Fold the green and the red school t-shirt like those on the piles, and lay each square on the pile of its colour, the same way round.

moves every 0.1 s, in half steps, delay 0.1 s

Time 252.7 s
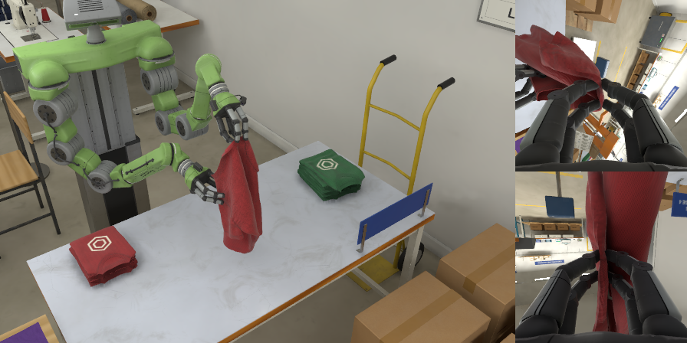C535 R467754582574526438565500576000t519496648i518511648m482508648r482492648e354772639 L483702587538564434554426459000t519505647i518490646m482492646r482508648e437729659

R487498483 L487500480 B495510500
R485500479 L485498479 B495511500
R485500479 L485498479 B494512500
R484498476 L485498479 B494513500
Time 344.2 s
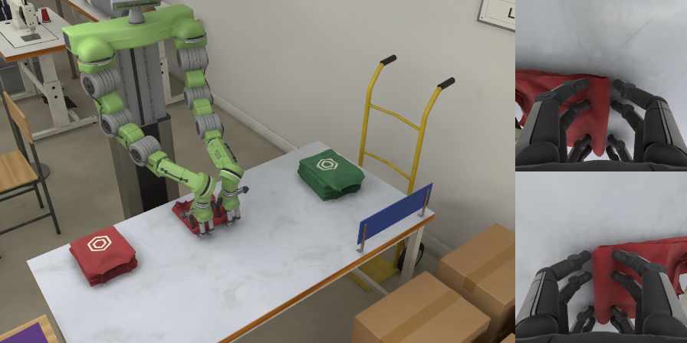C535 R440829629486597520445476580028t519479646i518523647m482523647r482477646e389761665 L465830646487597520555524420030t519522646i518476646m482477646r482523646e447758706

R493502507508500505500t500504501i500495500m500495500r500504501 L496504510510500506500t500497501i500504501m500505500r500496501
R496502507508500505500t500503501i500495500m500495500r500504501 L496504510510500506500t500497501i500504501m500505500r500496501
R494502506508500505500t500504501i500495500m500495500r500504501 L495504508508500505500t500497501i500504500m500505500r500496500
R494502506508500505500t500505500i500495500m500495500r500505500 L495504508507500507500t500496500i500506500m500505500r500495500
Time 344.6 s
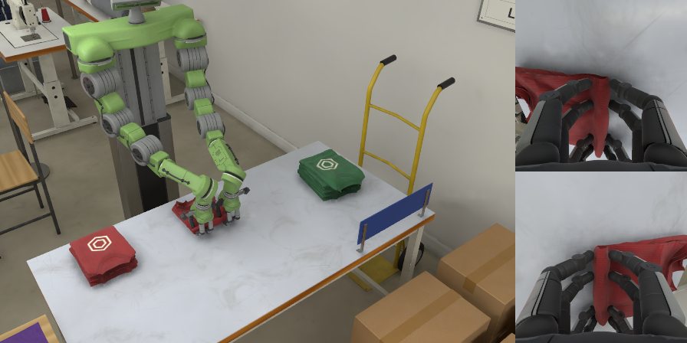C535 R440829630482595526446469578017t519484647i518518647m482518647r482482647e391759663 L465830647483595525554530421021t519517646i518480647m482482647r482518646e449755703

R493502507508500505500t500505500i500495500m500494500r500505500 L495504508507500507500t500496501i500506500m500505500r500495500
R495502508508500505500t500505500i500494500m500494500r500505500 L496502510508500505500t500496501m500505500
R496500507507500504500t500505500i500494500m500494500r500505500 L496502510508500505500t500496500i500506499m500506499r500495500
Rt500506500i500493499m500493499r500506500 L496500507t500495500i500506499m500506499r500495500
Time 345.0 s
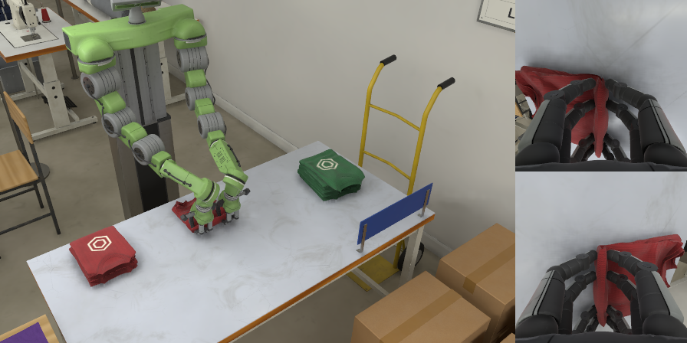C535 R439830631479593531447463576009t519489647i518514648m482514648r482486647e394757661 L464830648479593530552537423010t519512647i518485647m482486647r482514647e450753699

R496502502t500506500i500492499m500492499r500506500 L497500505t500495500i500506500m500506500r500495500
Rt500507499i500491498m500491498r500507499 Lt500495500i500505500m500506500r500494500
R495502504t500502499i500496498m500496498r500508499 Lt500494499i500507499m500507499r500493499
Rt500514493i500479490m500480490r500519491 L498502503t500493499i500508499m500508499r500492499
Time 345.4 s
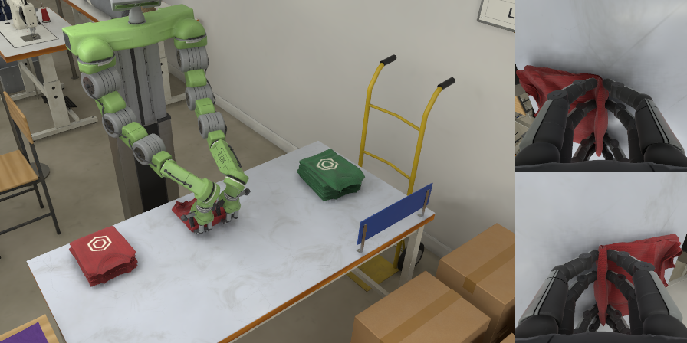C535 R439829631479593531447462576007t519491648i518514649m482513649r482488648e394757661 L464829648479593531552538423005t519509648i518487648m482488648r482512648e450753699

R496504502502500501500t500526485i500464478m500464478r500534479 Lt500498499i500504499m500503499r500492499
Rt500535477i500453466m500453465r500544466 Lt500487494i500520491m500520491r500481491
Rt500533478 Lt500475485i500536478m500536478r500465478
Rm500454466r500542468 Lt500466477i500547464m500547464r500454464
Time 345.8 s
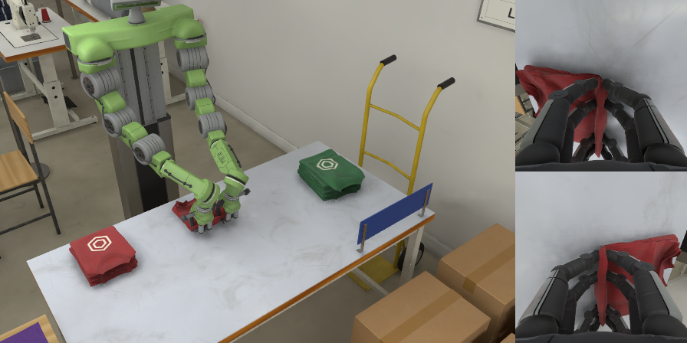C535 R439829631479592532447462576002t519494647i518512647m482512647r482492646e394756660 L464829648479593531552538423002t518506647i518488648m482489647r482509647e450752699

Li500546465m500547465
R499502502 Lm500546466r500456466
R497492501495502497500 L501492503497500498500i500546466
R497478501492502495500 L501476503493498496500
R498458499485500490500 L502456501487498490500
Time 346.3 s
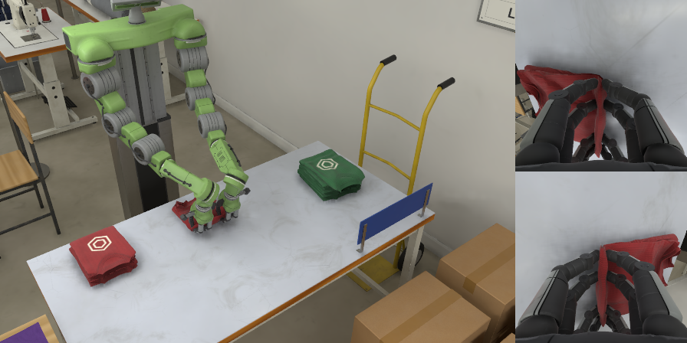C535 R439828631480593530447465577002t519494647i518512647m482511647r482492646e392757662 L464828648480594529553535423001t518506647i518489648m482489647r482509647e450753701

R501440498480500487500 L501438498481500486500
R502432497476500485500 L502432497477500483500
R504432493476500485500m500454467 L504432493477500483500
R507436488476500485500 L507436488479500485500
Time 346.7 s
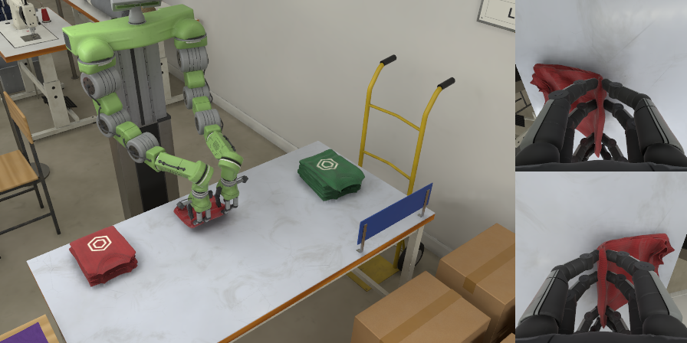C535 R439816630489598516445481581002t519493647i518512647m482511647r482492646e387759668 L465816647489598516556519419001t518506647i518489647m482490647r482509647e446754709

R511440483478500486500 L512442484479500485500
R513442482478500486500 L514444481477500483500
R514442481476500485500 L514442481476500485500
R513440482477500483500 L514442481476500485500m500545467
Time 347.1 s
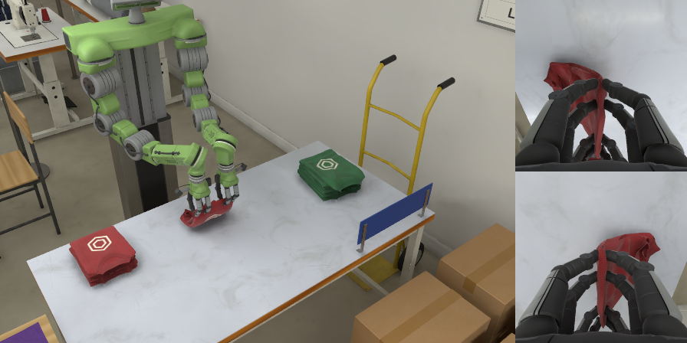C535 R443802625502600497444503583002t519493647i518511647m482511647r482492647e382759673 L468802642502600497557496418001t518506647i518489647m482490647r482509647e443754716

R514440481477500483500 L514442481479500485500
R515442476476498485500 L517442477479500485500
R517442473478498486500 L519442474481500486500
R521444471482500487500 L521444471481498486500
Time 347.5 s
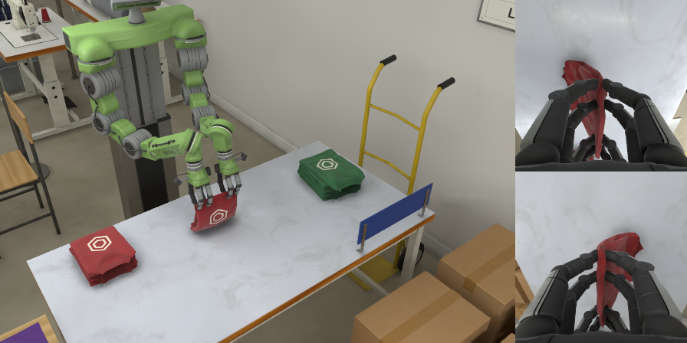C535 R447790620513597481445523580002t519493647i518511647m482510647r482491647e381759674 L472790637513598482556478420001t518507647i518489647m482490646r482509648e442754717

R522444469482500487500 L522444469482498487500
R523446467481500488500 L523446467481500488500i500545467
R523448467481500488500 L524448465481500488500
R524448465481500488500 L524450465482500487500
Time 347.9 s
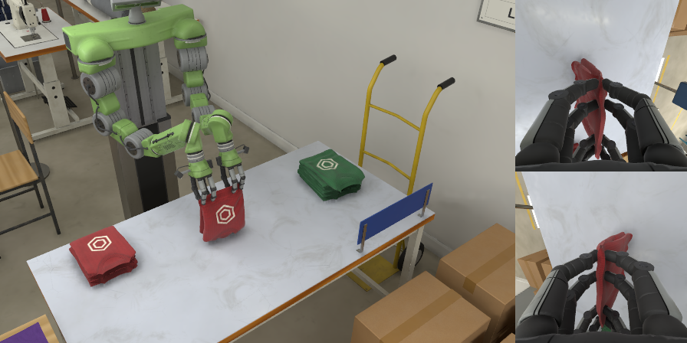C535 R452778612521593469447538576002t519493647i518511646m482510646r482491647e384757672 L478778629521593469553463424001t518507647i518489647m482491646r482509648e442752715

R525450464482500487500i500456468 L525452464484500488500
R527452460482500487500 L526454462483500489500r500455465
R528456459483498489500 L527456460481500488500m500544468
R528456459483500489500 L530456460484500488500
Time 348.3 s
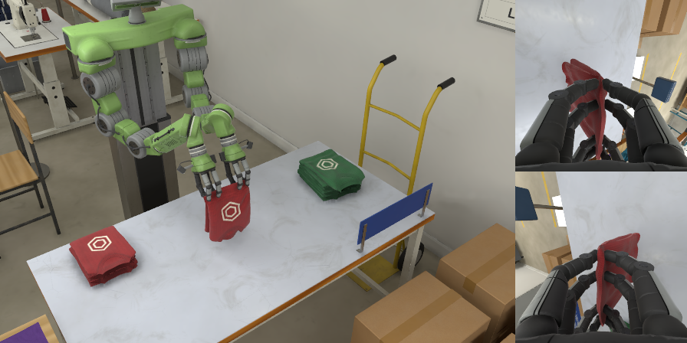C535 R458768603529586458451551571002t519492647i518510646m482509646r482491647e388754669 L484769620529586459550450429001t518507647i518490647m482491646r482510648e444751711

R528458459486500489500 L531460458487500490500
R530462455487500490500 L532462456486500492500
R531462454488500493500 L531464454486500492500
R531464454488500493500r500544466 L533466455488500493500
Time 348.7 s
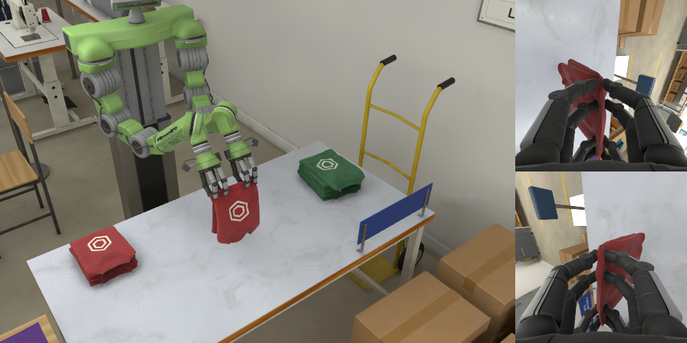C535 R466760593534580451454560566002t519492648i518510646m482509646r482490648e392751664 L491761610534580451546441434001t518507647i518490646m482491646r482510648e447747704

R531468454489500491500 L533468455488500493500
R525474459491500492500 L526474462490500494500
R519480469492500495500m500457469 L520480472493500493500
R510488485 L511488486
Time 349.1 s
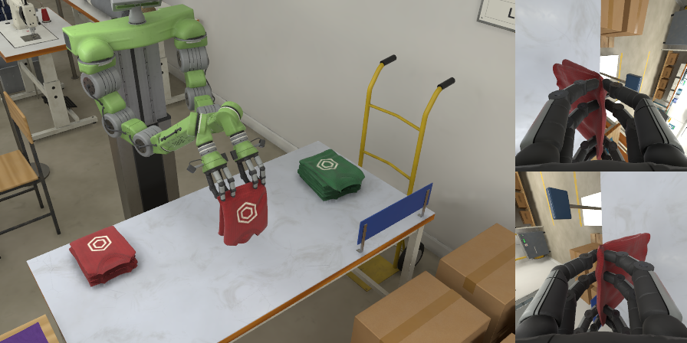C535 R472755584537575446457566562002t519492648i518510646m482509646r482490648e396746660 L498755601538576447544435438001t518507647i518490646m482491646r482510648e450743699

R502494497497500498500 L502494497497500498500
hold
hold
R498498503
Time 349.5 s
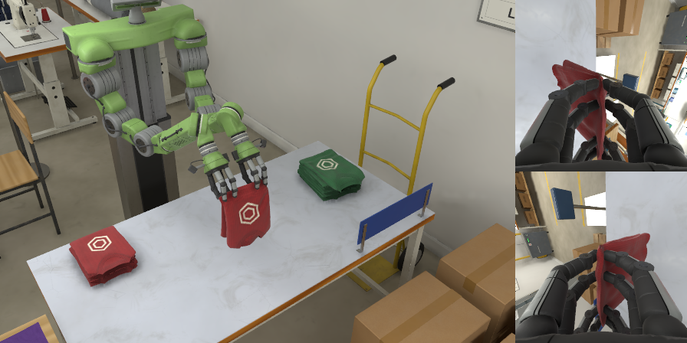C535 R472754583538574445457567561002t519492648i518510646m482509646r482490648e396746660 L498755600539575446543434439001t518507647i518490646m482491646r482510648e450743699

hold
Ri500457469
B499499500
B498494500
